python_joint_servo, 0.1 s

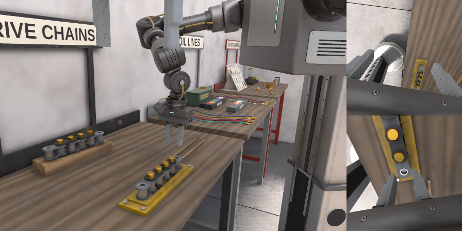R joints 80 12 -115 117 -70 -21 137, 361 -105 122, 0 0 -100, 83 -55 0, 30. L joints 140 43 -136 109 -72 30 -164, 482 380 448, -1 0 -100, 77 -64 0, 110. Torso joints 931. Base. Camera 470 760 440, -11 -96 -25, -99 11 3
right.servo_j([1.396, 0.208, -2.004, 2.048, -1.224, -0.368, 2.397])
right.gripper.move(0.030)
left.servo_j([2.440, 0.759, -2.380, 1.896, -1.248, 0.521, -2.870])
left.gripper.move(0.110)
torso.move(0.931)
base.move(0.000, 0.000, 0.000)

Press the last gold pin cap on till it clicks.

right.servo_j([1.446, 0.274, -2.013, 2.188, -1.242, -0.372, 2.463])
right.gripper.move(0.060)
left.servo_j([2.436, 0.757, -2.381, 1.890, -1.247, 0.521, -2.873])
